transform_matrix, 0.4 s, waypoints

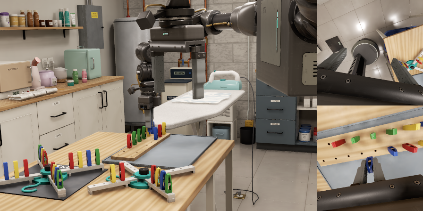R 480 -527 101, 1 0 -100, -33 -95 0, 15. L 383 311 355, 0 0 -100, 60 -80 0, 110. Base. Camera 400 1124 469, 2 -98 -17, -100 -2 -3
right matrix: 0.945 -0.327 0.010 0.480 -0.327 -0.945 -0.003 -0.527 0.010 -0.001 -1.000 0.101; gripper: 0.015
left matrix: 0.801 0.598 -0.001 0.383 0.598 -0.801 -0.001 0.311 -0.002 0.000 -1.000 0.355; gripper: 0.110
base: 0.000 0.000 0.000

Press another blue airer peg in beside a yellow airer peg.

right matrix: 0.999 -0.048 0.007 0.523 -0.048 -0.999 -0.002 -0.370 0.007 0.002 -1.000 0.138; gripper: 0.000
left matrix: 0.801 0.599 -0.002 0.383 0.599 -0.801 -0.002 0.312 -0.003 0.001 -1.000 0.355
